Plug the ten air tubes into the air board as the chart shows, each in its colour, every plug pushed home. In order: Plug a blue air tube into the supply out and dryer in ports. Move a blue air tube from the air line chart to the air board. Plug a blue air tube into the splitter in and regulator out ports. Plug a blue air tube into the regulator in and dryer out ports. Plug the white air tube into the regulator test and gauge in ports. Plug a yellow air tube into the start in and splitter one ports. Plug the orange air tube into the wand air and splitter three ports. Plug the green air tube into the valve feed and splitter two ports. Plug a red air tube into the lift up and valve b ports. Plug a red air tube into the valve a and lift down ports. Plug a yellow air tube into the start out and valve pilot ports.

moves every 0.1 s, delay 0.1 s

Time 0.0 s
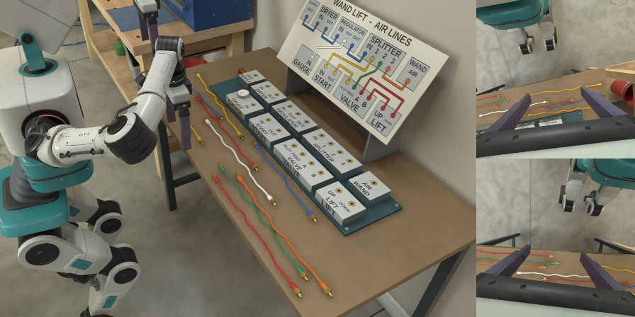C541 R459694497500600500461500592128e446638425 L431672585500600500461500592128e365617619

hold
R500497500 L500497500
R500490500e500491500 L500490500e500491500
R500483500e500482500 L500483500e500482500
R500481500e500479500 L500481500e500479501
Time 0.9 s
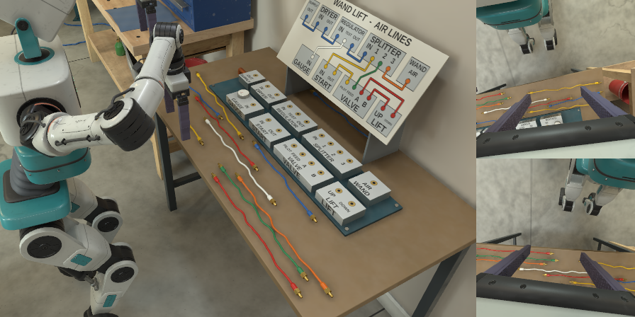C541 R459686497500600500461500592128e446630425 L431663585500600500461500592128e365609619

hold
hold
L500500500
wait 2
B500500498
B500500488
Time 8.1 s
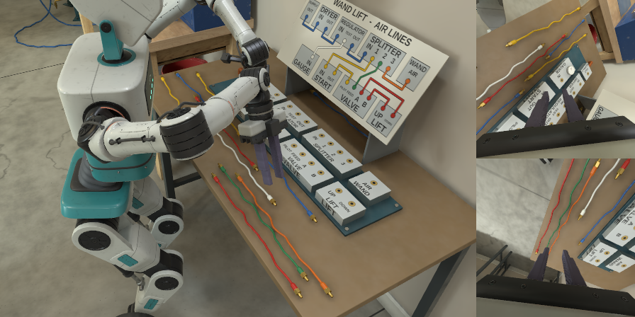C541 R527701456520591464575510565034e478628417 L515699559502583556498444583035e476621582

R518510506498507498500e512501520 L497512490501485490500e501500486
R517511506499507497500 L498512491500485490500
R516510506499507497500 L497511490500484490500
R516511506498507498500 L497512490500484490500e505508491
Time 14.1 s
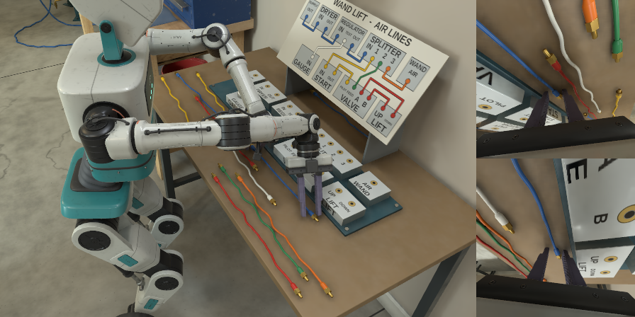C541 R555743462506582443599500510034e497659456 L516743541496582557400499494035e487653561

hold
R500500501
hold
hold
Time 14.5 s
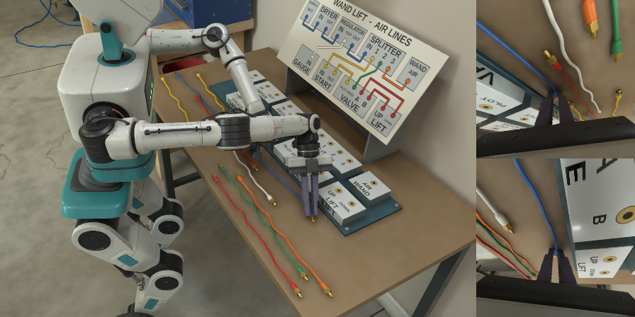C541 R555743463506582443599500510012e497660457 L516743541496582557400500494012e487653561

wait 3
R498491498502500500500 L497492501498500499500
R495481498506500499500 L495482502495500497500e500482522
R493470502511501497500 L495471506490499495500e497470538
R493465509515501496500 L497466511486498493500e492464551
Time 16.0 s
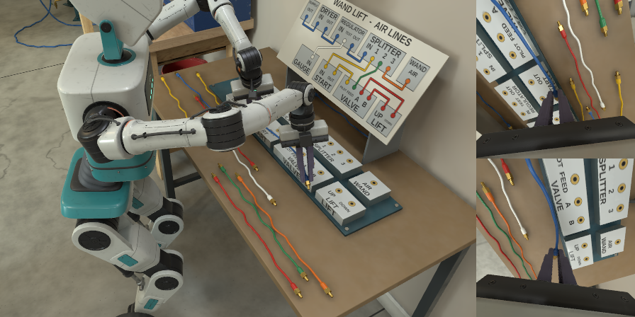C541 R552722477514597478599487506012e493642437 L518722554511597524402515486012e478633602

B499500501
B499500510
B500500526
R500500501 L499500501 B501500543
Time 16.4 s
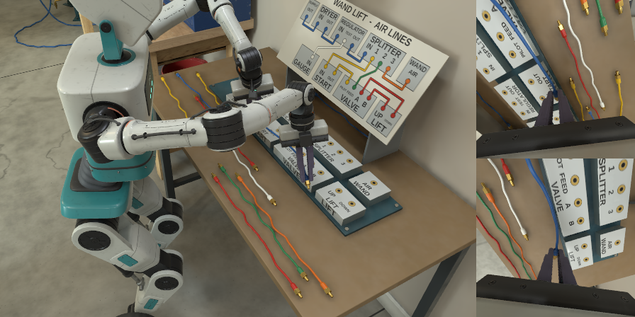C541 R552722480514597479599487508012e495642440 L517722556510596524402515484012e475633604

R501500502 B500500555
R500500502 L500500501 B500500561
B500500561
L500500501 B500500554
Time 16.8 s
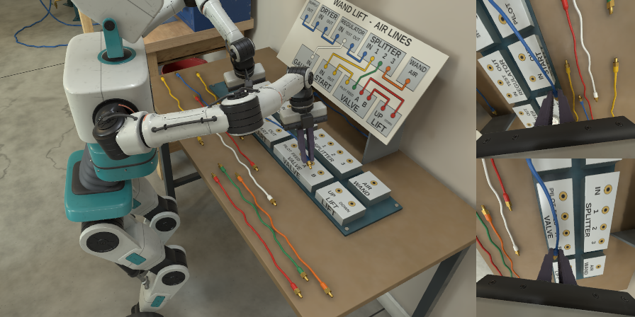C541 R556722506518597481596487524012e507642458 L508722575506597525406515468012e458633616

L500500500 B500500542
R500499499 B500500525
hold
R501500498 L501500498
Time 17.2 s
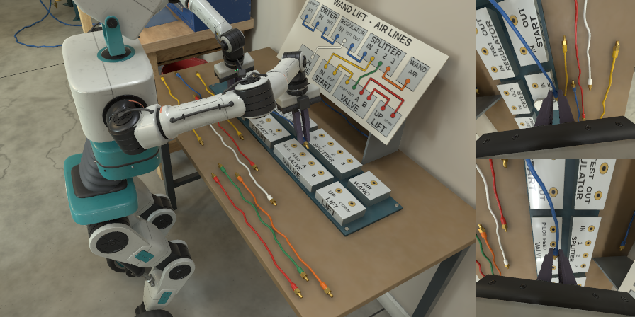C541 R556722523520597483593487534012e511642467 L501722586504597526410515458012e449633620

hold
L500500500
hold
hold
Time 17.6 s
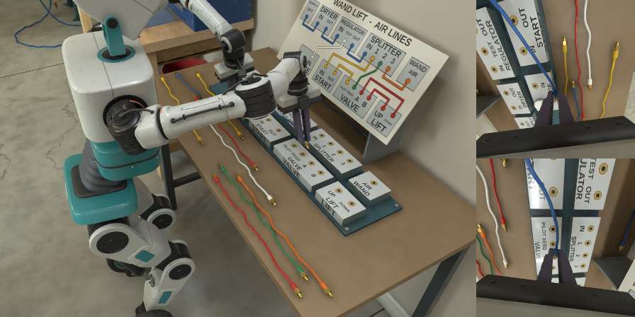C541 R556722522520597483593487534012e511642466 L501722586503596526410515458012e449633619

hold
R497496513506501501500 L502496511496499496500
R493492527511501501500 L504492523492498492500
R490490537515502501500 L506490531488496489500
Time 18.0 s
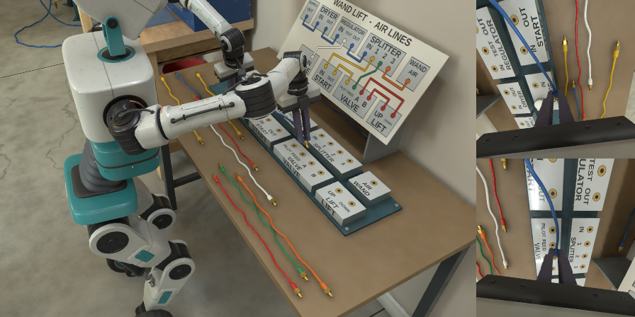C541 R555721524519597487593486533012e511642466 L502721587505597524411516457012e447633622

R488490543518503502500 L508491534487495488500
R488492546519503503500 L510492535486495487500
R488494549518503503500 L511494534486495488500
R488495550518504503500 L512496533486494488500
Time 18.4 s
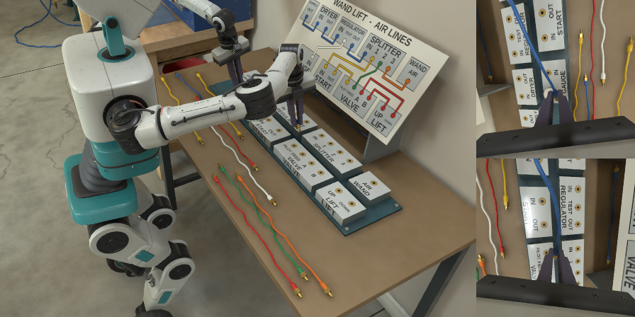C541 R551717542517598510595481526012e511644466 L505717602521598506417521448012e429638639

R488496551519504503500 L512497532487494488500
R487497552519504504500e501509509 L513497531487494488500
R487498553518504504500 L513498530486493489500
R487499554518505504500 L514498529485493489500
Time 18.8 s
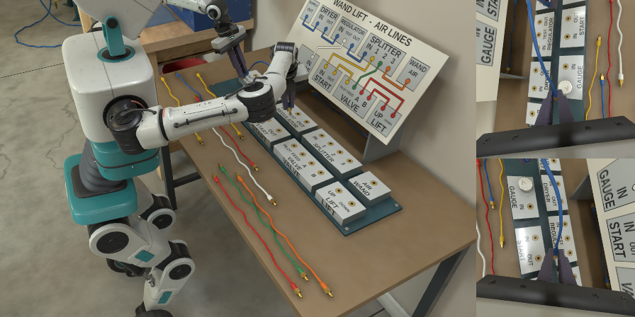C541 R545715568513591539597480513012e512649472 L512716617540590486428522435012e411649649

R487499555518505504500 L514499528486493489500
R487499556517505505500 L514499526486492489500
R487500557517506505500 L514500525486492490500
R488502557517506505500 L513502524486492491500
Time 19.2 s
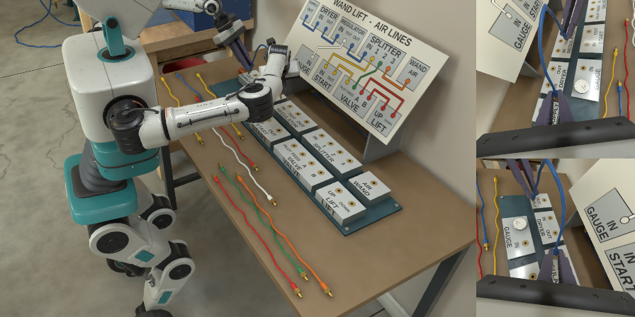C541 R540715592511579560599486500012e511656481 L518715629556578472439516423012e405657651

R488503556517505505500 L513504523486492491500
R490506554516506506500 L511507525486492491500
R494510549515506506500 L507510526486492492500
R497514536512504504500 L504513522490494494500
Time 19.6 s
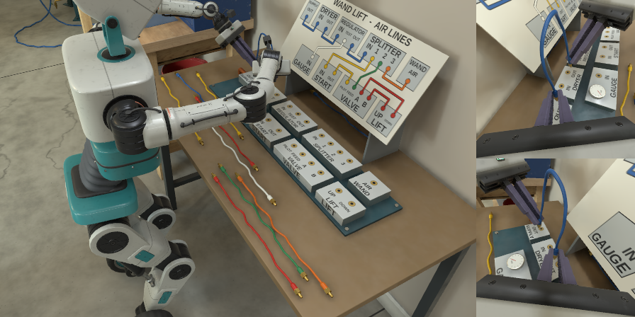C541 R536717613511566574599494491012e508664491 L523717639567565465448507415012e404662651

R499516520507503502500 L502515514494497496500
R501510508 L501509506
L500503502
hold
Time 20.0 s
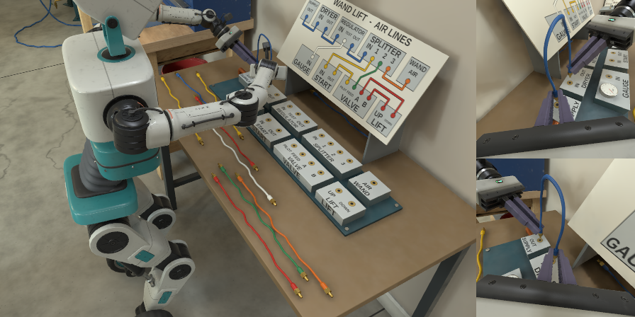C541 R535722624512557581599500486012e504673499 L524722646573557462453500411012e404668651

hold
R497503501502499500500 L498502501500500499500
R495506503 L497504502499500498500
R497509502502499500500 L498507501
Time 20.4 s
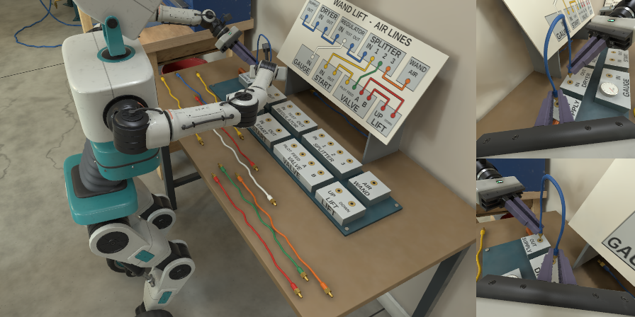C541 R534723625511556582599500486012e504675498 L523723646574556462453500411012e403669651

R499511501 L499508500
R500512500 L500508500
R500510500 L500508500
R500510500499500500500 L500510499e504500500
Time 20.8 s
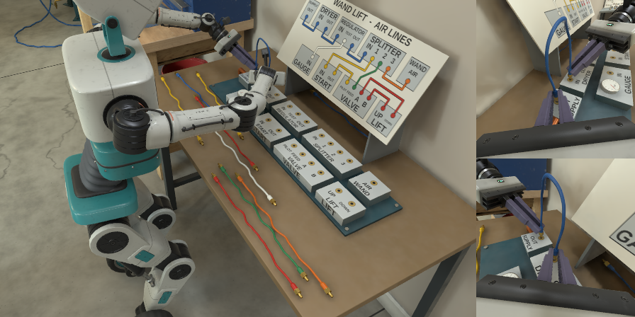C541 R534727625511555583599500487012e503677499 L523726646574555461453500411012e403670651

R500510499 L499510499500500501500
R500514499498500500500 L498514499501500503500
R500518498496500500500 L497519499501501504500
R500520498495500500500 L496522498501501504500
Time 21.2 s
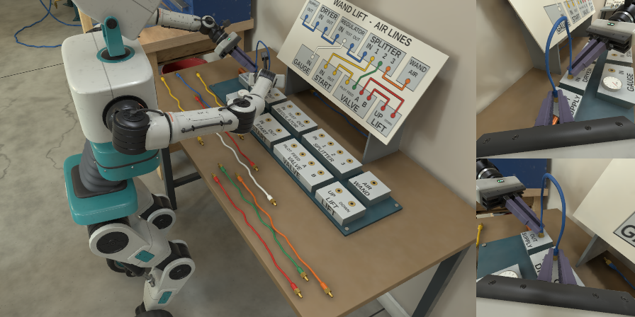C541 R534730625511555583599500487012e503679499 L523729646574556462454501411012e404670651

R500524498 L495526498501501505500
R500520498
L495522498500501506500
hold
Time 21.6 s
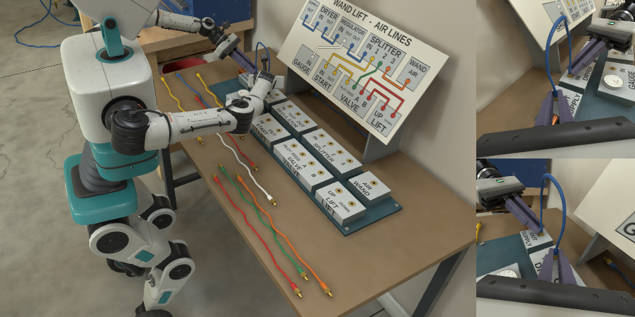C541 R534731625512555583599499487012e502681500 L523730646574556463454502411012e405671651

hold
R500511499497500501510 L498511499500501503510
R499503500499500500515 L500503499500500501515
R499501500500500500500 L500501499500499501500
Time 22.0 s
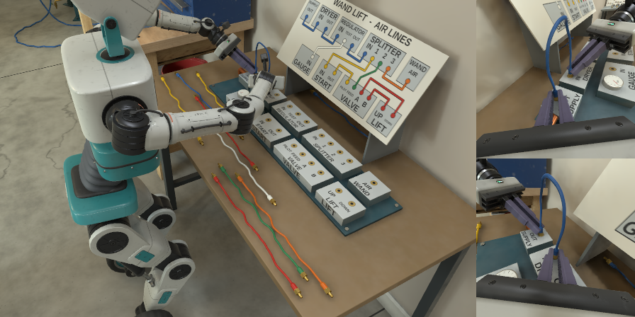C541 R534731625512554583599499487012e502681500 L523730646575555463455501411012e404672651

hold
hold
R500498499499500500503 L499498501500500500540
R499494493 L493494504500500500540
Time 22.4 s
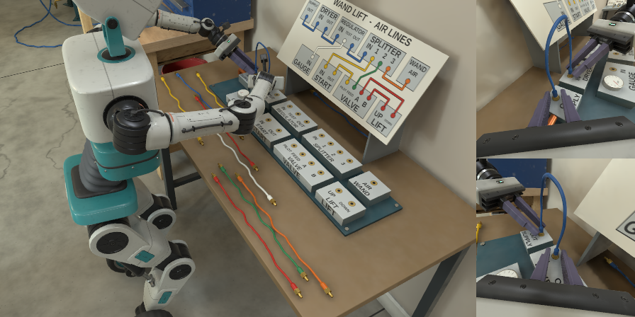C541 R534731625512554583599499487030e503680499 L523730646575555463455501411037e403671651

R497489484499499499500 L487489505500500500540
R491485473495497498500e517469475 L482486502500498500533
R485485464491496497500 L480486497500495500500
R485487457487494496500 L482486493500492499500
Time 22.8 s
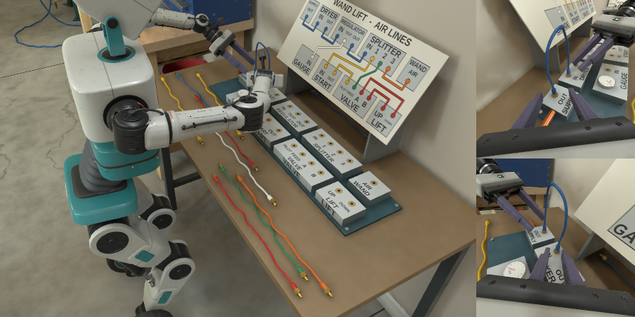C541 R531726616511558581599496489030e508672492 L517726647576555465458501409075e397669652

R488491454485493495500 L485489488500491500500
R492493453484493495500 L489490485500492500500
R494495452484493495500 L491490483500492499500
R496495451484492495500 L494490482500491499500
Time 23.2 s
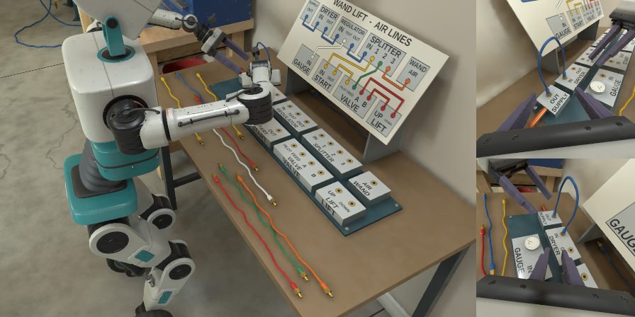C541 R526722597509573568599488500030e512657479 L511720642580555476470502405101e385665652

R498495451484492495500 L497490481499491500500
R499494451484492495500 L499491480499492500500
R500495451483492495500 L501492480499492500500
R500495450483493495500 L503493480500491500500
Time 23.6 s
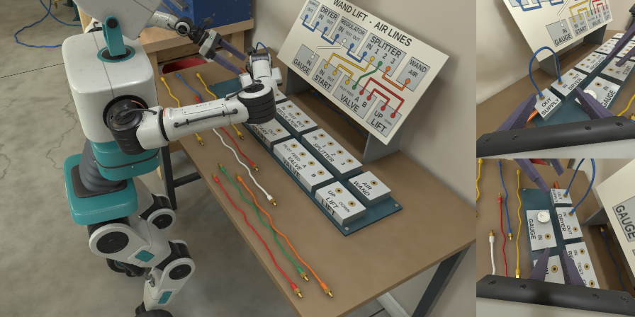C541 R525719573509588547597481516030e512647467 L509716632583554487484501401101e380663651

R501495450484493495500e496480483 L505493481500491499500
R502495450484492495500e495480484 L507493481500491499500
R502495451484493495500 L508494482500491499500
R502496457486494495500 L509495485499492499500
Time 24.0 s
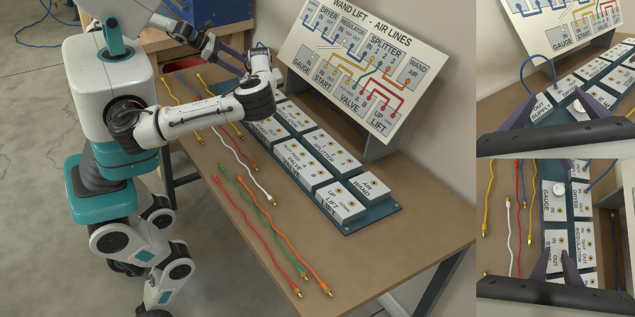C541 R525716551513595528593479530030e510639459 L512713624585553499497502400101e386663652

R502496465488495496500 L508496488499494499500
R501498480492497498500 L504498493
L501500498500499500500
hold
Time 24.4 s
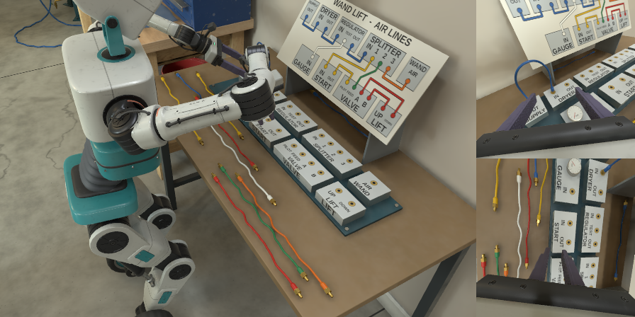C541 R526715541515597518591479537030e509636456 L514711620585552503503501400101e390664652

R500500500
B500500499
B500500490
B500500474
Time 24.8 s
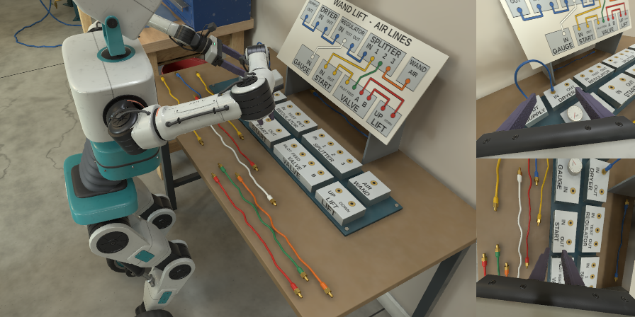C541 R526715541515597517591480537030e509636456 L514712620585553503502501400101e390664652

L501500499 B500500457
R501500498 B500500444
L501500499 B500500437
B500500438
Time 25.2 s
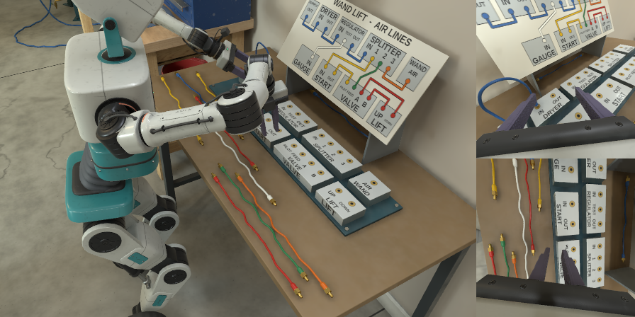C541 R529715520518597514596480521030e498636439 L530712600584553489486501401101e414664652

B500500445
B500500457
B500500473
L499500501
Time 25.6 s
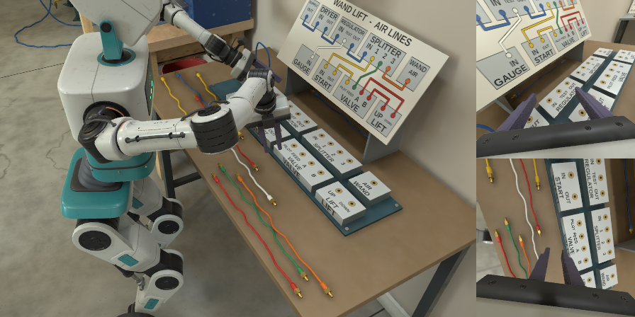C541 R529715503519597512598480508030e487636427 L541712582582553478473501404101e433664649

R500500502 L499500502
hold
hold
R500501499
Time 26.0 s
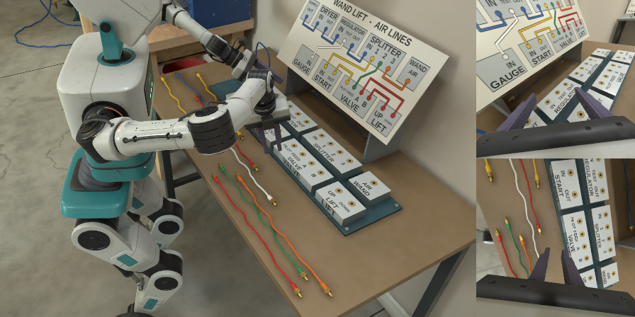C541 R529715504519597512598480508030e487636427 L541712582582553477473501404101e432664650

hold
L500500500
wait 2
R497498487496498500500 L503499495500498500500
R494496472491496500500 L506499490500495500500
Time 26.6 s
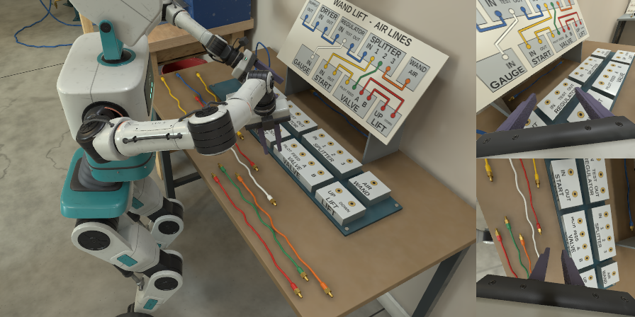C541 R528715501519598510597480510030e487636426 L541712582582553478474501403101e434664649

R492495462488495499500 L511501486500493500500
R491495456485494499500 L515502486500492499500
R490494453484493499500 L518504489500491499500
R490493453484493500500e488488488 L519505493500491499500
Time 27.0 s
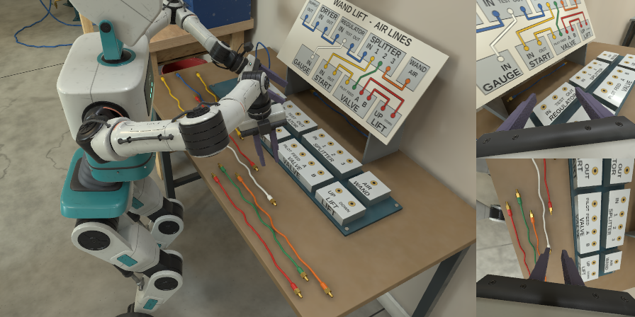C541 R524713483520598491596482523030e482632420 L547712576585552488486501401101e446665644

R491493453484494500500e488488489 L520506495500492499500
R491493453484494500500e488491488 L521507498499492499500
R491493453484494499500 L521508501499492499500
R491493453484494499500 L521508502500491499500
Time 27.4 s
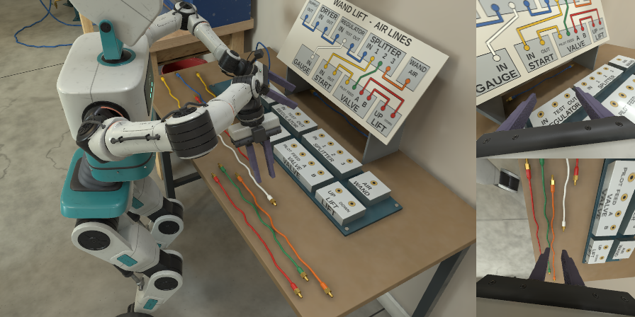C541 R520710465522594474593488534030e478629416 L555715575586551497496500400101e455667639

R491493453484493500500 L521509503500491500500
R492493454484494500500 L520509504500492500500e519504484
R493493460486495500500 L517508504500493499500e515502487
R494494469489496500500 L513506504500495499500
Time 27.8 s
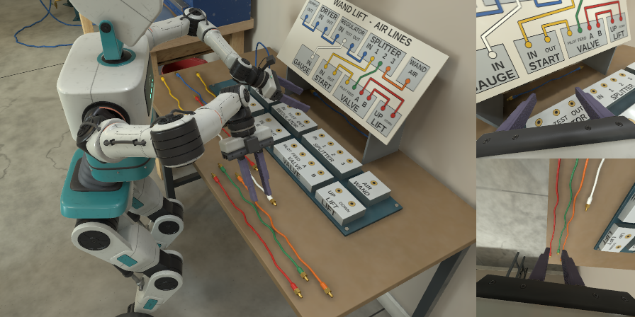C541 R516707445526586455589496545030e472627409 L564719576586551508509500400101e464670632

R496496482494498500500 L507504502500497500500
hold
R500500500 L500500500
hold
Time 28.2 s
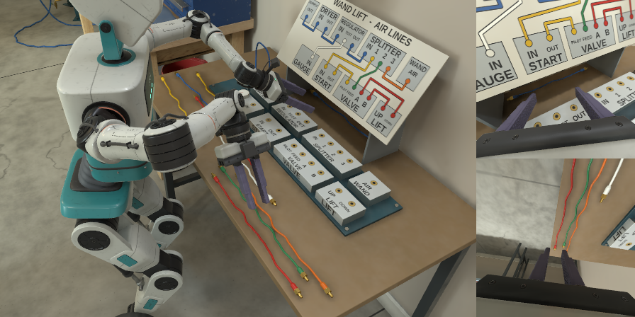C541 R514706438528582450588500548030e469627406 L567720577586550511513500401101e467671629

hold
hold
L512506500
L525514501
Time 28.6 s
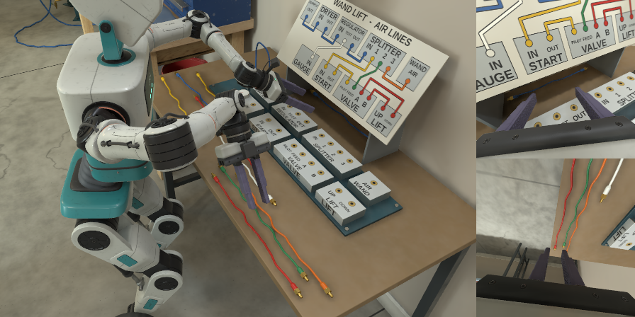C541 R514706439527582450588500548030e469627406 L569721577586550511513500401101e467672628

L536521503
L543524504
L546526505500501500500e519511473
L545527506e519511470
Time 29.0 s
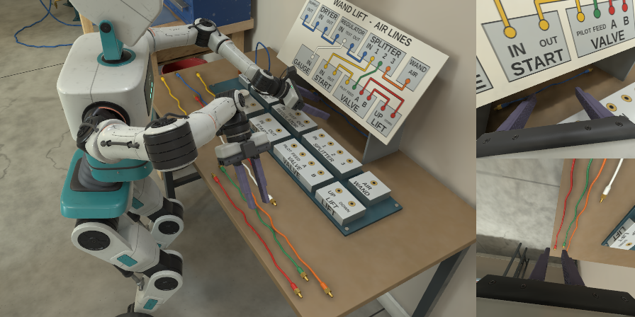C541 R514706439527582450588500548030e469627406 L587731578585551511513500401101e475677618

L543522507e518511468
Re499497502 L540517506e517511465
L530513504e512509470
L519511502e508507477
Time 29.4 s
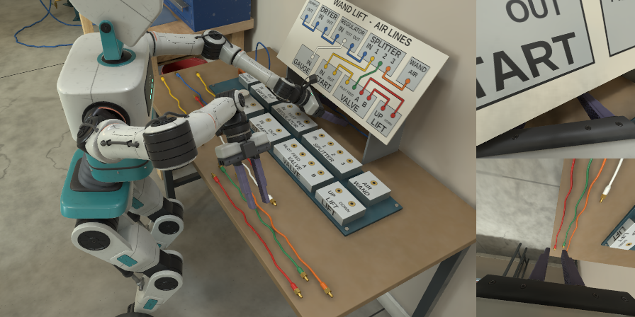C541 R514706439527582450588500548030e468626407 L603740580585551511513500401101e482681604

L511508502e504506485
L506507501500500499500e502505491
hold
hold
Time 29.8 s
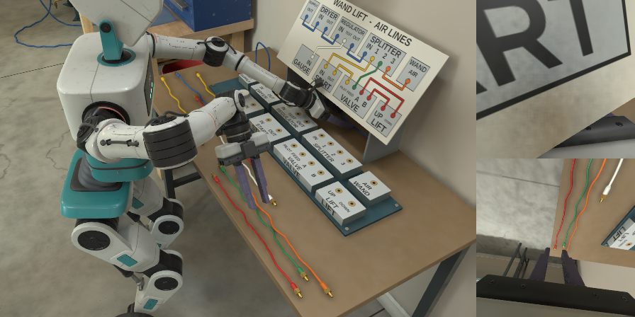C541 R514706439527582450588500548030e468627407 L606742580586550511512500401101e483683600

L500501500500500500460
L500501500500500500460
L500501500500500500460
hold
L500501500500500500460
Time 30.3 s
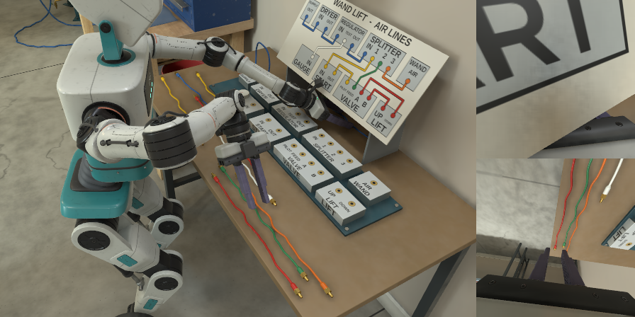C541 R514706439527582450588500548030e468627406 L606742580586550511513500401070e483683599

L500501502500500500460
L500501502500500500490
L501501501500500500468
hold
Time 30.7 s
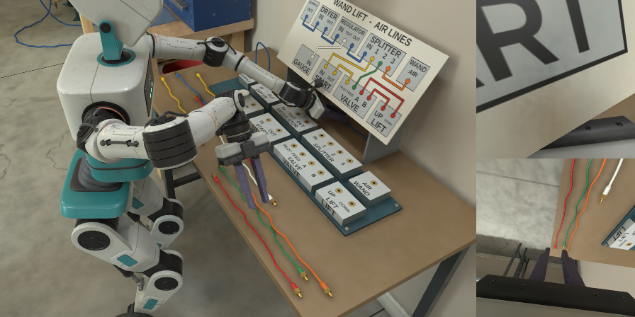C541 R514706439527582450588500548030e468627406 L606742580586550511513500401030e483683599

hold
hold
hold
L500501501
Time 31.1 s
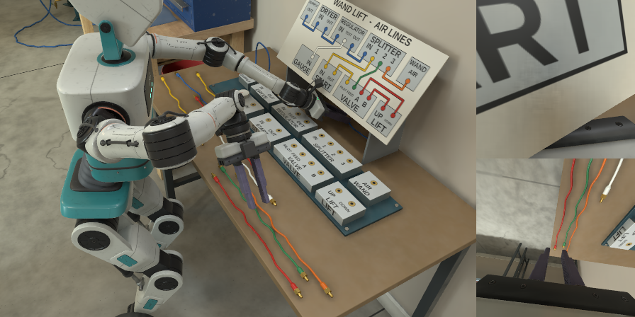C541 R514706439527582450588500548030e468627406 L607742581586550511513500401016e483683599

hold
hold
hold
hold
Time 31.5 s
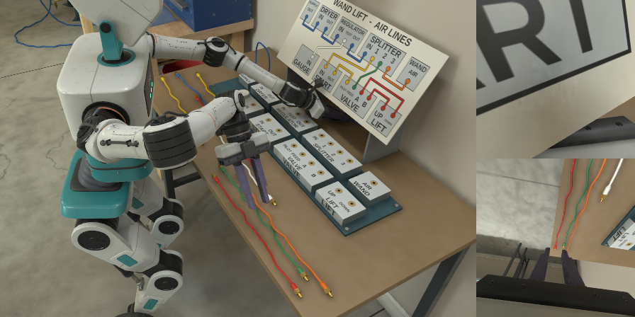C541 R514706439527582450588500548030e468627406 L607742581586550511513500401005e483683599

hold
L493495498
L483488497
L471482497
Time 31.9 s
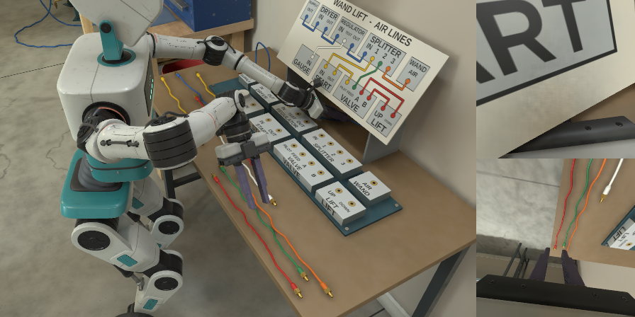C541 R514706439527582450588500548030e468627406 L603740580586550511513500401005e481682604

L461481494
L457478493e482485535
L456473494
L455473494500500501500
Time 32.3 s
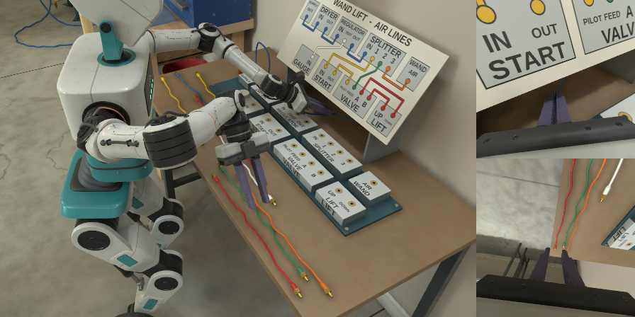C541 R514706439527582450588500548030e468627406 L587732578586549511512500401005e476678616

L455473494
L462467493500500501500
L470459493500500502500e490476514
L478454494500500505500
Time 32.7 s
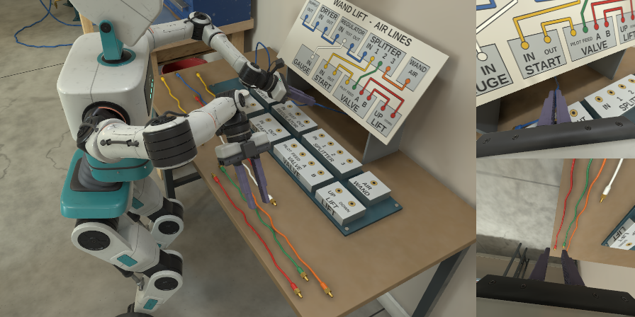C541 R514706439527582450588500548030e468627406 L569718576586550510512500401005e468672628

L484451494499500507500
L488450493498501511500
L488452493499503514500
L485458490499508515500e498469498
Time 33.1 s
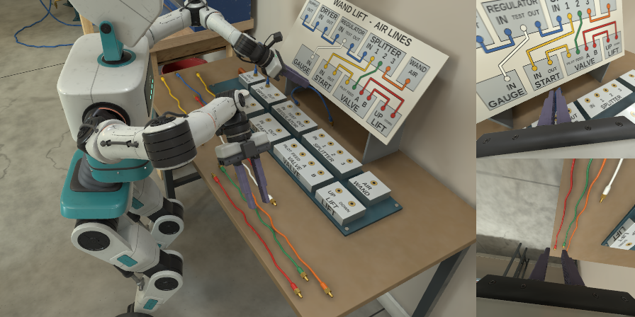C541 R514706439527582450588500548030e468627406 L562695573577563508510500400005e467656629

L481466487499511514500
L475473485499513512500
L470480481500515511500
L464487478501516510500
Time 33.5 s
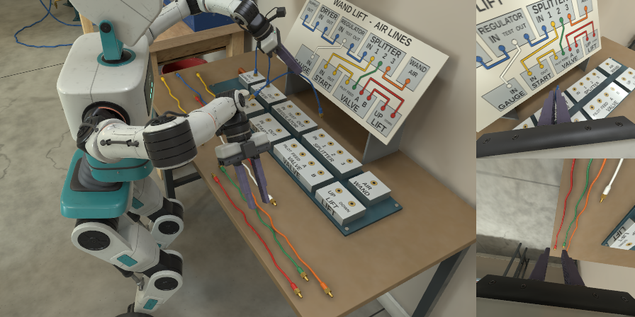C541 R514706439527582450588500548030e468627407 L552683567566575496493500400005e465649629

L458494475501517508500
L455500474500517505500
L454505472500518503500e489500509
L455508468500519502500e492501507
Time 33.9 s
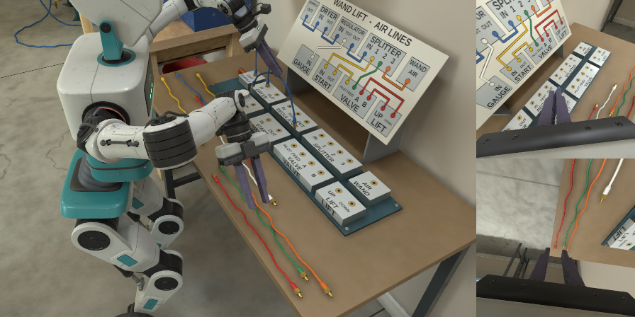C541 R514706439527582450588500548030e468627406 L531682555554581480465500406005e460647633

L458508465500518501500e497501503
L470507459499518500500
L483506453499519499500
L501508450498519498500
